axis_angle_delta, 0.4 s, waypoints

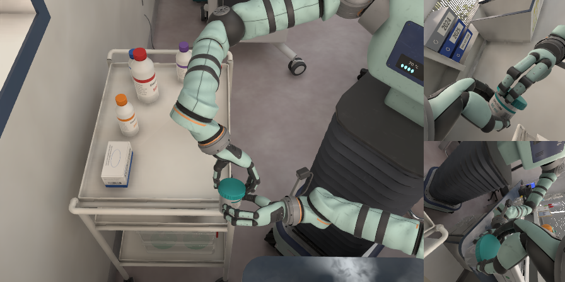R 523 -158 1004, 35 21 -91, -67 74 -9, 50, tips 14 6 105, 18 69 105, 4 69 105. L 540 -143 969, 34 -93 -17, -88 -25 -39, 37, tips 13 -11 104, 17 -62 105, 3 -61 105. Camera 820 82 1711, -40 -41 -82, -72 70 0

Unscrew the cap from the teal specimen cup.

right position: 0.2 0.0 0.1; rotation: -0.36 -0.21 0.91 48.0; gripper: 3.5; thumb: 0.1 3.5 -0.7; index: -0.1 -2.2 -0.5; middle: 0.1 -1.2 -0.2
left position: -0.1 0.0 0.0; rotation: 0.37 0.15 -0.91 8.1; gripper: 2.3; thumb: 0.2 -3.2 -1.0; index: 0.0 2.2 -0.7; middle: 0.1 1.1 -0.3
